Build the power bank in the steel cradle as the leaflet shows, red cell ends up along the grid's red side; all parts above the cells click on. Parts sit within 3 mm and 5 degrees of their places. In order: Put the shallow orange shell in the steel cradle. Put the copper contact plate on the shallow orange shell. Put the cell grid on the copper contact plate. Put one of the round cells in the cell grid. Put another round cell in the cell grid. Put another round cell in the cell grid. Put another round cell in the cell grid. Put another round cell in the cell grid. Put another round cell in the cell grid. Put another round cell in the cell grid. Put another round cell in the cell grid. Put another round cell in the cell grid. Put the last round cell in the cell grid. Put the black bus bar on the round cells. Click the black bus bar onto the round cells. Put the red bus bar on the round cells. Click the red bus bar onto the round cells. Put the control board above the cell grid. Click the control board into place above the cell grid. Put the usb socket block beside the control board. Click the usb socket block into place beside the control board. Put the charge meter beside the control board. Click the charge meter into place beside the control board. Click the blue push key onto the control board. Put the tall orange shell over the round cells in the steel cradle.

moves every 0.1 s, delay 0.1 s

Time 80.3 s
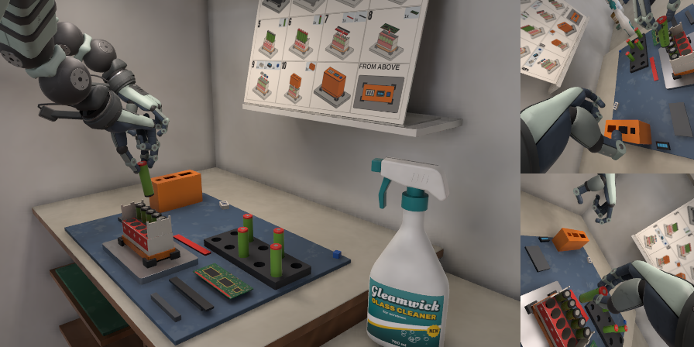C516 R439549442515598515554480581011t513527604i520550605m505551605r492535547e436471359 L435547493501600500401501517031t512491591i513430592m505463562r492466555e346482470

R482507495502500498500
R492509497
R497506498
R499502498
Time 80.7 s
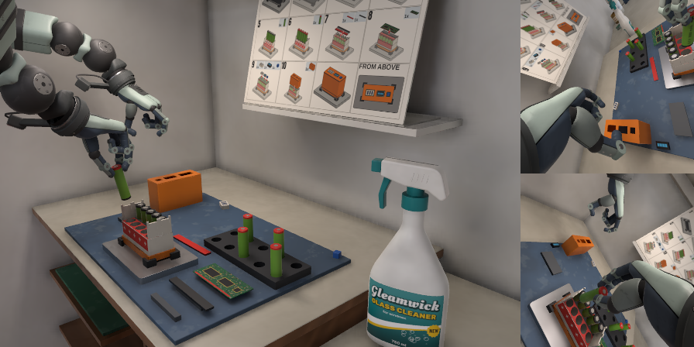C516 R433552441517597517554477581011t513527604i520550605m505551605r492536546e432470362 L435547493501600500401501517031t512491591i513430592m505463562r492466555e347482470

hold
hold
R500508499501500498500
R501517500501500497500e499509515
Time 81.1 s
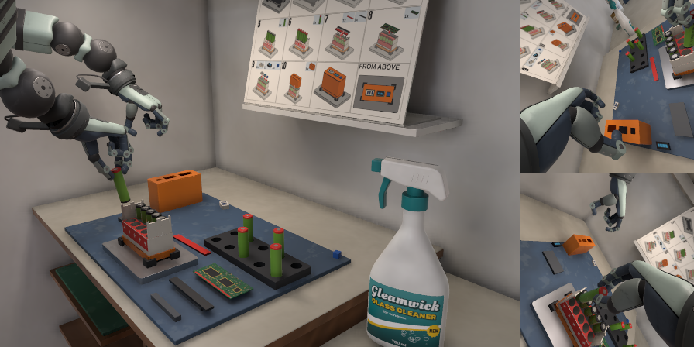C516 R432552441517597517554476581011t513527604i520550605m505551605r492536546e432471364 L435547493501600500401501517031t512491591i513430592m505463562r492466555e346482470

R502519502500500498500
R502516503
R501511502
R500507499
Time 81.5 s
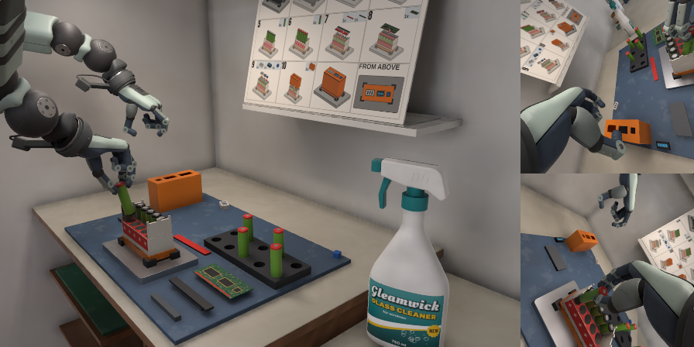C516 R433560442519597517553475581011t513527604i520550605m505551605r492536546e432475369 L435547493501600500401501517031t512491591i513430592m505463562r492466555e347482470

R498504497
R497501496
R500500499497500504500
R504499502493500508500
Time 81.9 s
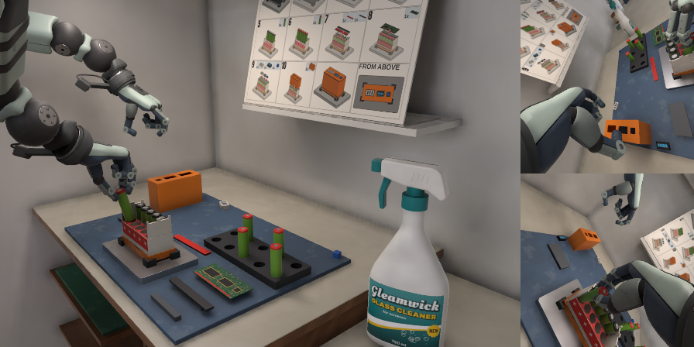C516 R433562442519597517553475581011t513527604i520550605m505551605r492536546e432475370 L435547493501600500401501517031t512491591i513430592m505463562r492466555e346482470

R507500504492500510500
R507501504492500510500
R505503503494500507500
R503505501497500503500
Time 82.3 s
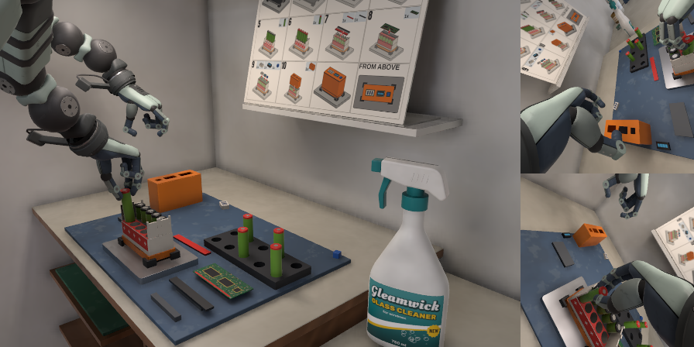C516 R435563444504600505556493583011t513527604i520550605m505551605r492536546e440478368 L435547493501600500401501517031t512491591i513430592m505463562r492466555e346482470

hold
hold
R500499499
hold
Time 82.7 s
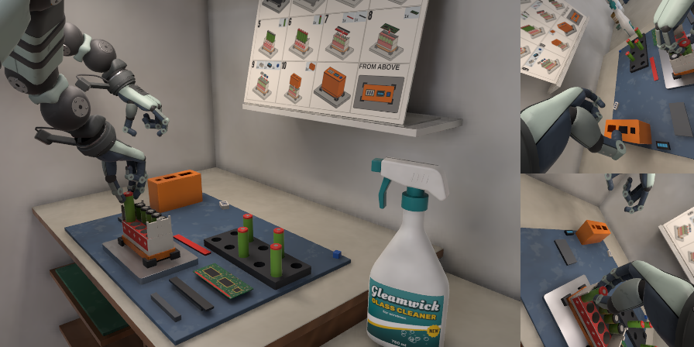C516 R436564444503600503556496583011t513527604i520550605m505551605r492536546e440478368 L435547493501600500401501517031t512491591i513430592m505463562r492466555e346482470

hold
hold
hold
R499503499
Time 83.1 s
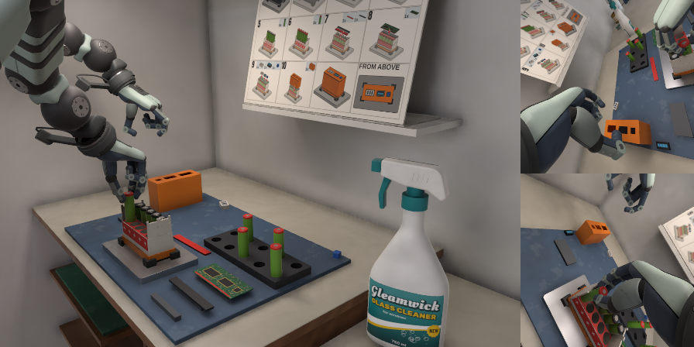C516 R436564444503600503556496583011t513527604i520550605m505551605r492536546e440478368 L435547493501600500401501517031t512491591i513430592m505463562r492466555e346482470

R499507499t500511497i499495499m500495498
R500507498t500504499i500498499m500498499
R500505498t500499500i500501500m500501500
R500503498
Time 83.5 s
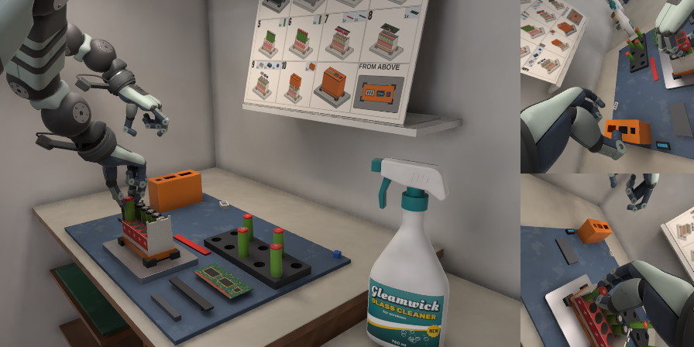C516 R436567444503600504556495583012t513526605i520550605m505551605r492536546e440480370 L435547493501600500401501517031t512491591i513430592m505463562r492466555e346482470

Ri500502500m500501500
R500499498t501500500m500501500
R502495498t501498500i500504501m500503500
R508489497500499500500
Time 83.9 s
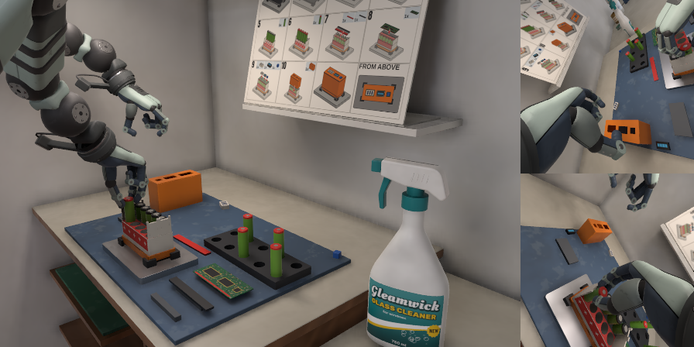C516 R436566444503600503556495583016t513525605i520552605m505553605r492536546e440479369 L435547493501600500401501517031t512491591i513430592m505463562r492466555e347482470

R517485494500497500500t500499500i500502500m500501500
R531491490499495500500t500497500i500504500m500503500r500499504
R544499488499493501500t499498500
R550505487499492501500i500503500r500499504e538514473
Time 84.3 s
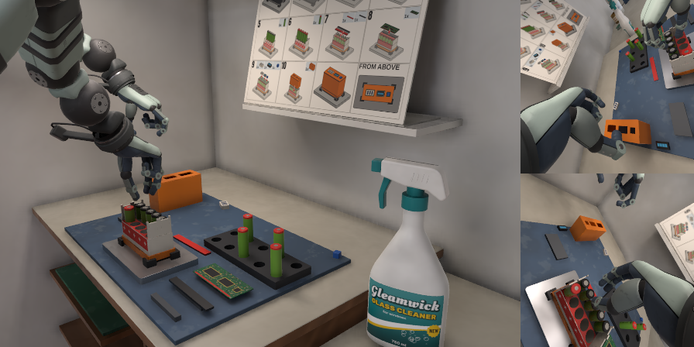C516 R449563440502600503550497587022t513522605i520557606m505556605r492535549e449479359 L435547493501600500401501517031t512491591i513430592m505463562r492466555e346482470

R550507487500492501500r500499505
R550507487500492500500r500499505
R548507487499492500500
R548507487499492500500
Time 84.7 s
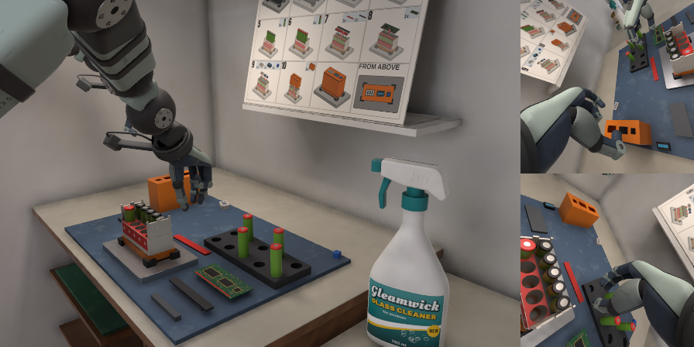C516 R471566434501600501539498592023t512521605i520558606m505557605r492534555e462486348 L435547493501600500401501517031t512491591i513430592m505463562r492466555e346482470

R547507488500492500500
R538505490500494500500
R528504492499496500500
R514501495
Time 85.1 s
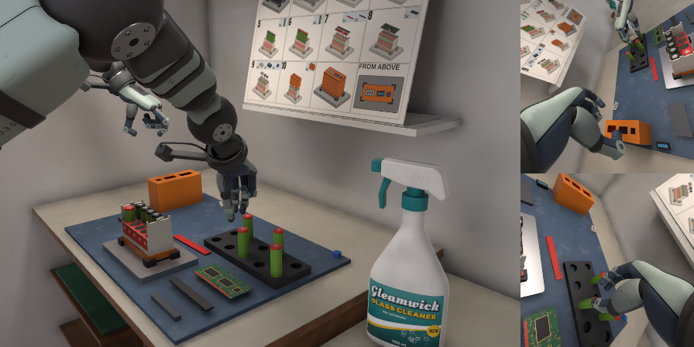C516 R489569430501600500530499595023t512521605i520558606m505557605r492534555e468491342 L435547493501600500401501517031t512491591i513430592m505463562r492466555e346482470

hold
hold
hold
hold
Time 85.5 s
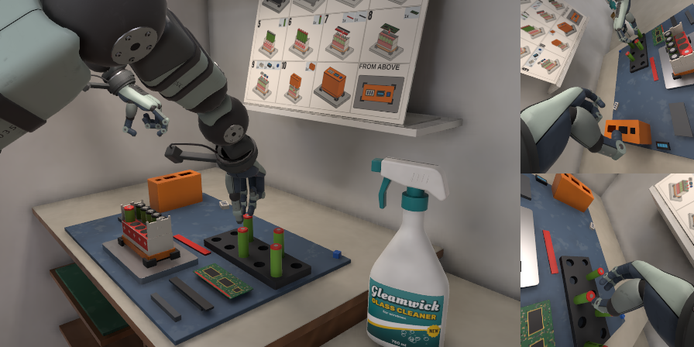C516 R489569429501600500530499595023t512521605i520558606m505557605r492534555e468491342 L435547493501600500401501517031t512491591i513430592m505463562r492466555e346482470

hold
hold
R499504499
R499509498
R499512498501499501500
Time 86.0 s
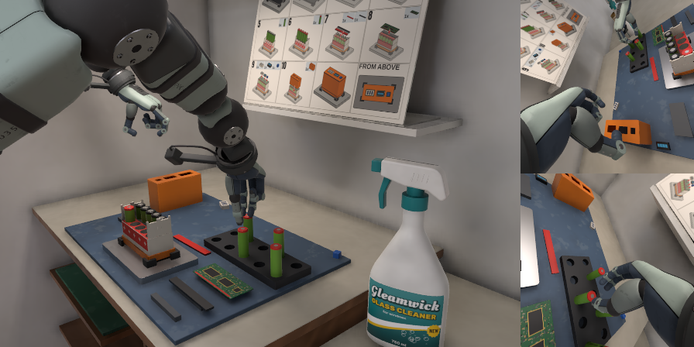C516 R489571429501600500530499595023t512521605i520558606m505557605r492534555e468492342 L435547493501600500401501517031t512491591i513430592m505463562r492466555e346482470

R500512498t500503500i500497500m500499500
R500511498500500500500t500506500i500494500m500495500
R499509499
R499505499t500505500i500494500m500495500
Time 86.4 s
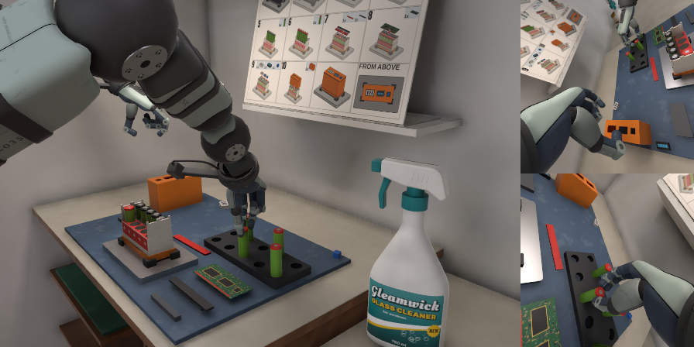C516 R489576429500600501530499596015t513525605i520553606m505554605r492534555e470495343 L435547493501600500401501517031t512491591i513430592m505463562r492466555e346482470

R499502499t500501500i500494500m500495500
Ri500499500m500495500
R500501499t500504499i499497499m500499500
Rt501511497i499496498m500499499r500500499
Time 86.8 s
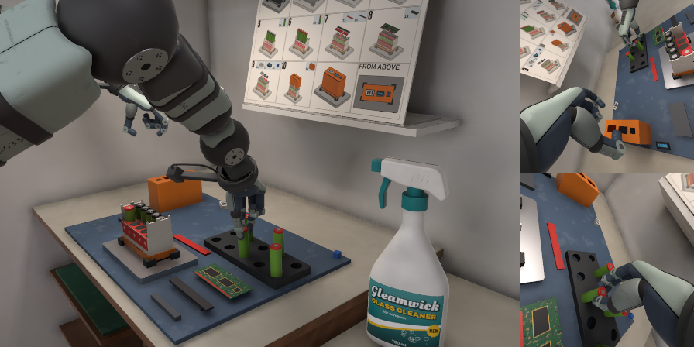C516 R489577429501600501530499596013t512525605i520551606m505550606r492534555e470495343 L435547493501600501401501517031t512491591i513430592m505463562r492466555e346482470

Rt502517495i499493498m500497498r500500497
Rt502517494i499492497m499495497
R499495499t502516495m499494497
R499490498i498491497r500500498
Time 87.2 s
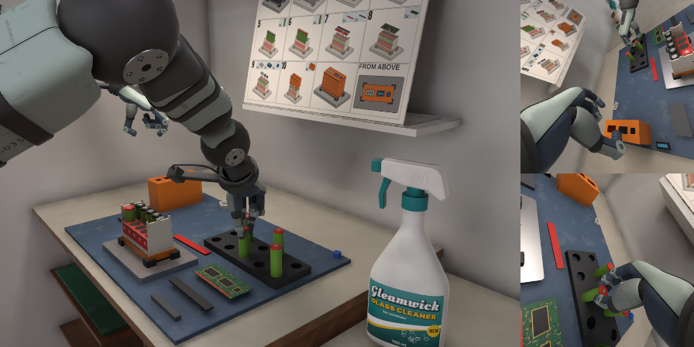C516 R489577429500600500530499596010t512528604i521551606m505551605r492534552e470495343 L435547493501600500401501517031t512491591i513430592m505463562r492466555e346482470

R496482498501500499500r500500498
R492475497502500498500r500500498e496490492
R481471496503500497500
R470471494504500496500r500500498
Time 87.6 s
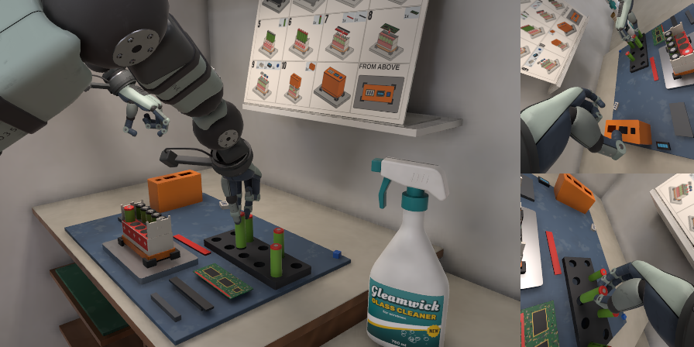C516 R485567429503600503529496595010t512528604i521551606m505551605r492534550e467489339 L435547493501600500401501517031t512491591i513430592m505463562r492466555e346482470

R463473493504500496500
R460476493504500496500
R460479493504500496500r500501499
R460480492504500496500
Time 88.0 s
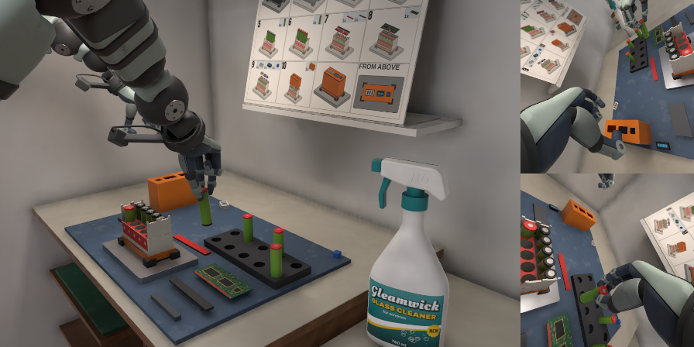C516 R468556427510599510529488595010t512528604i521551606m505551605r492534549e461480335 L435547493501600500401501517031t512491591i513430592m505463562r492466555e346482470

R459481492504500496500
R459484492503499496500r500501499e482484501
R463491493503499497500
R471498494503500498500
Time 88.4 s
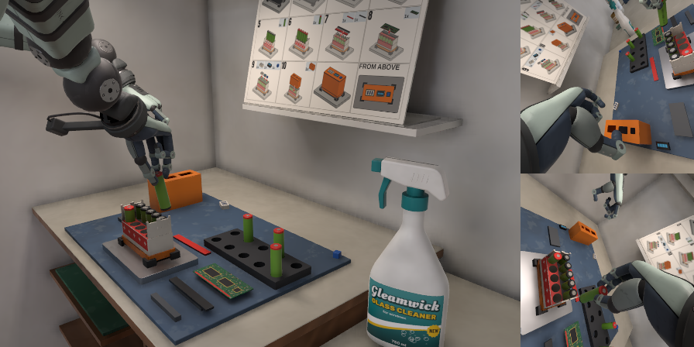C516 R451549425516598515527481594010t512528604i521551606m505551605r492535548e452472335 L435547493501600500401501517031t512491591i513430592m505463562r492466555e346482470

R482505496502500498500
R491509498
R497506499
R499502498
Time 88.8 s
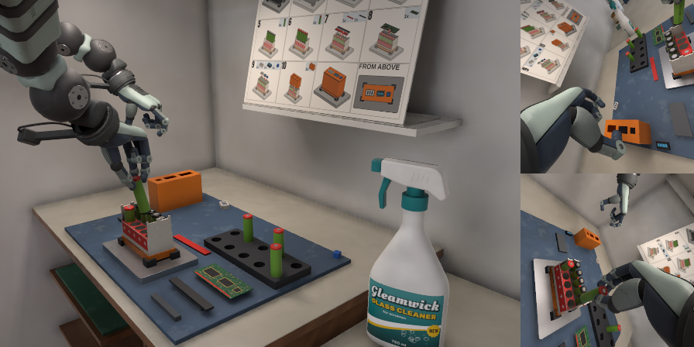C516 R446552425517597517527479594010t512528604i521551606m505551605r492536547e450471338 L435547493501600500401501517031t512491591i513430592m505463562r492466555e347482470

hold
hold
R501508499501501499500
R502517500
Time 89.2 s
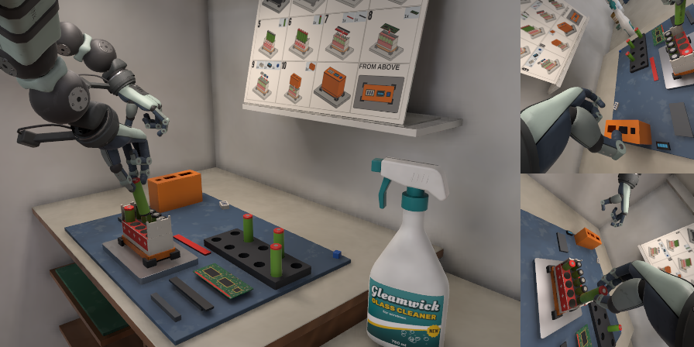C516 R446553424518597517527478594010t512528604i521551606m505551605r492536547e450471339 L435547493501600501401501517031t512491591i513430592m505463562r492466555e346482470

R504519500
R505516500t502514495i497490496r499501499
R503511499
R501507498
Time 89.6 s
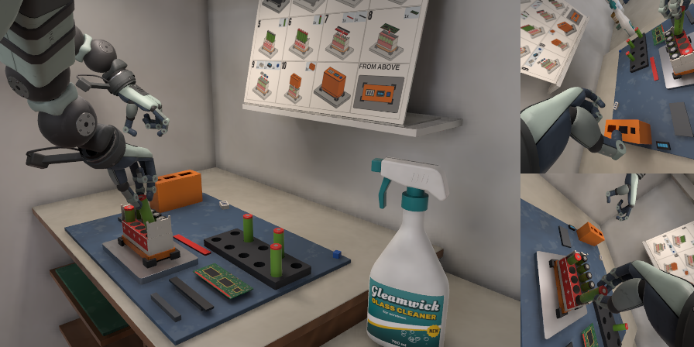C516 R448561425518597517527478594010t512528604i520550605m504551605r491536547e453474343 L435547493501600500401501517031t512491591i513430592m505463562r492466555e346482470

R498504497
R497501496499500500500
R499500499496500504500
R503499502493500508500
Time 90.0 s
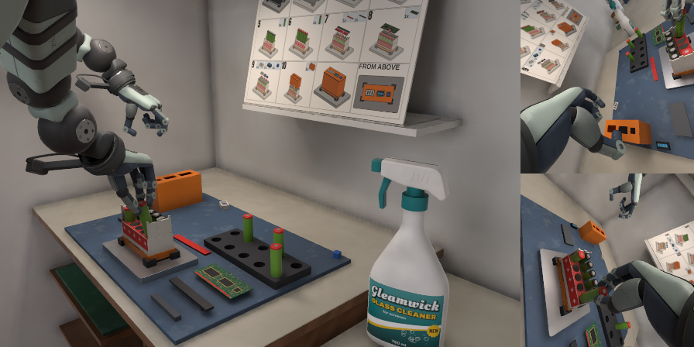C516 R447562424517597516527480594010t512527604i520550605m504551605r491537546e453475344 L435547493501600500401501517031t512491591i513430592m505463562r492466555e346482470

R507500504492500510500
R507501504493500509500
R505503503495500506500
R503505502497500503500
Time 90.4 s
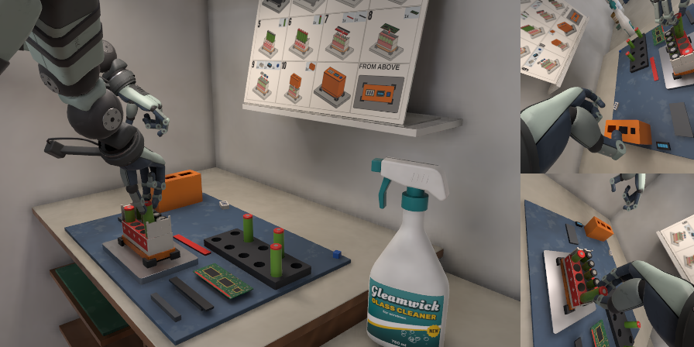C516 R449563426504600505529494595010t512527604i520550605m504550605r491537546e456477343 L435547493501600500401501517031t512491591i513430592m505463562r492466555e346482470

R501504500
hold
hold
hold
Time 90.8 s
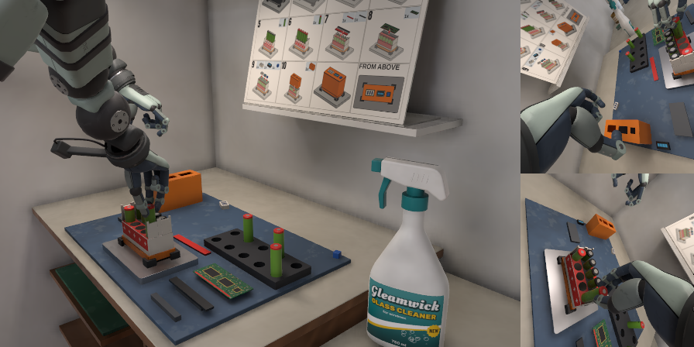C516 R450564427502600503529496596010t512527604i520550605m504550605r491537546e457478344 L435547493501600500401501517031t512491591i513430592m505463562r492466555e346482470

R500503499
R500508499t502511497i499493498m500496499
R500508499t501504499i500498499m500499499
R500505499t500499500i500501500m500501500
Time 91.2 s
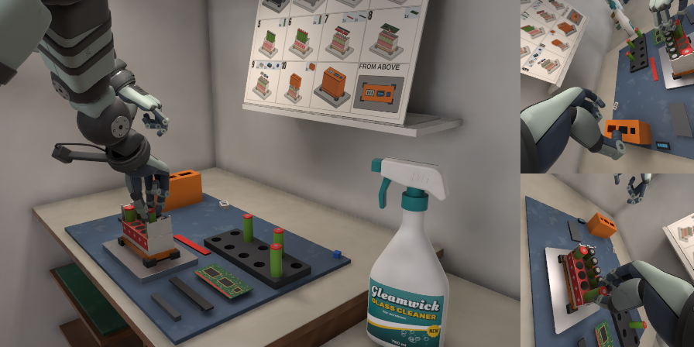C516 R450567427502600504529496595011t512527604i520551606m504551605r491537546e457479345 L435547493501600500401501517031t512491591i513430592m505463562r492466555e346482470

R500504498
Rt500498500i499500500
R500501498i499500499m500500499
R501497498t500496500i500502499m500502499
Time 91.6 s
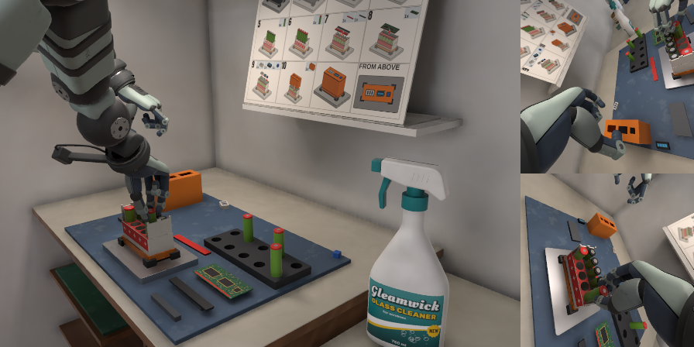C516 R450567427502600503529496595013t511527604i520553606m504552605r491537546e457479345 L435547493501600500401501517031t512491591i513430592m505463562r492466555e347482470

R504491500500500501500
R510485503t501496500i500502500m500502500
R522490509500500500500t501496501i500504501m500504501r500499503e507507498
R533499514r501498505e512514505
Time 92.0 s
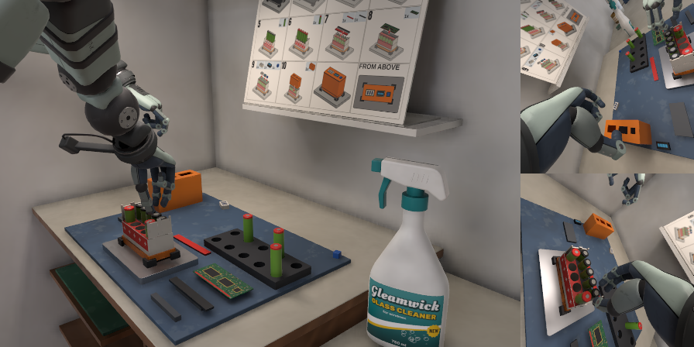C516 R455563429502600503530497595020t512522604i520555605m504555604r491536547e458480343 L435547493501600501401501517031t512491591i513430592m505463562r492466555e346482470

R538504517t500499500m501502501r501498506
R539506518499500501500i500501500r500498506
R537507517m501500500r500499504
R537507517r500500503
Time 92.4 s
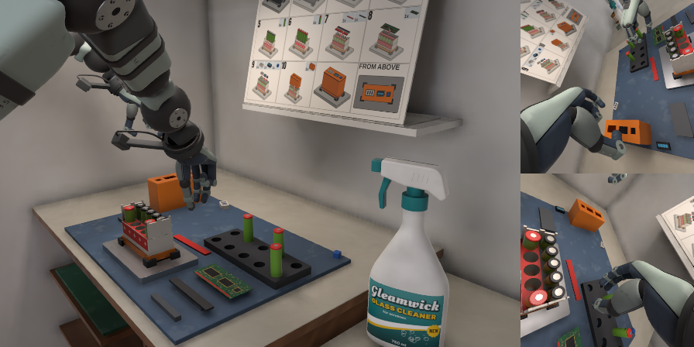C516 R473566437500600501530499595024t512521604i520558606m505557605r491534554e463486348 L435547493501600500401501517031t512491591i513430592m505463562r492466555e346482470

R537506516
R536506516500500500500
R529505513
R520504509
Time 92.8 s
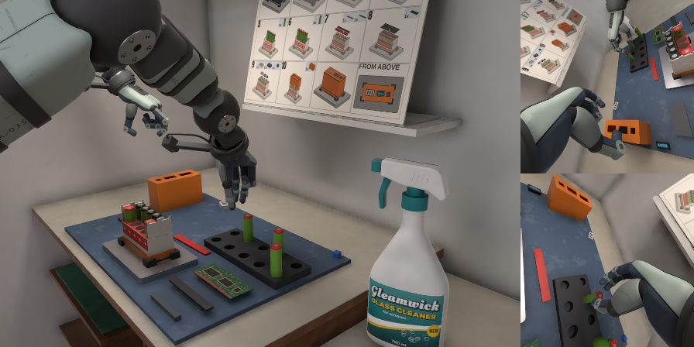C516 R488569444500600501530499595024t512521604i520558606m506557605r492534555e465493355 L435547493501600500401501517031t512491591i513430592m505463562r492466555e346482470

R510501503
hold
R499499498
hold
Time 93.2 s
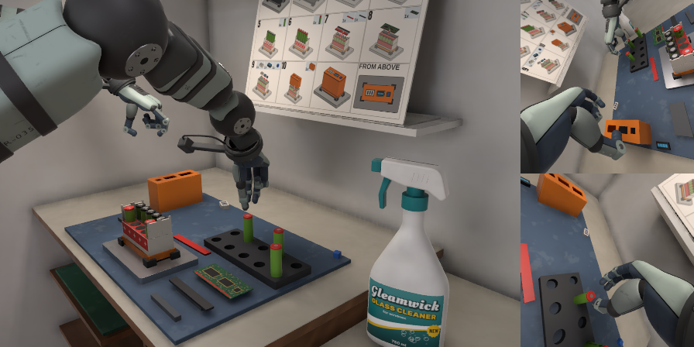C516 R491569445500600501530499595024t512521604i520558606m506557605r492534555e465495356 L435547493501600500401501517031t512491591i513430592m505463562r492466555e346482470

hold
R500504499
R500509499
R499511498
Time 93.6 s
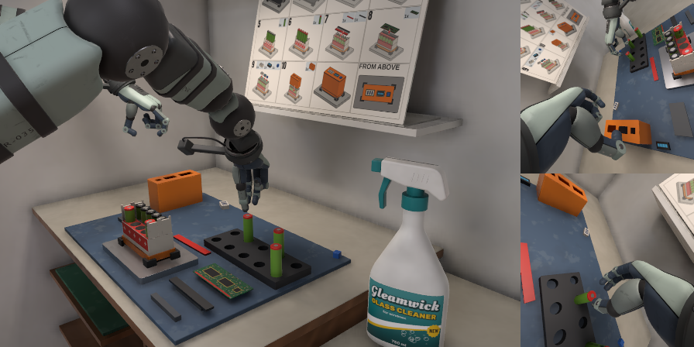C516 R491571445500600501530499595024t512521604i520558606m506557605r492534555e465496357 L435547493501600500401501517031t512491591i513430592m505463562r492466555e346482470

R499512498t500501500i500497500m500498500
R500511498500500500500t500504500i500494500m500495500
R500508499i500494500
R500505499t500504500i500494500m500495500
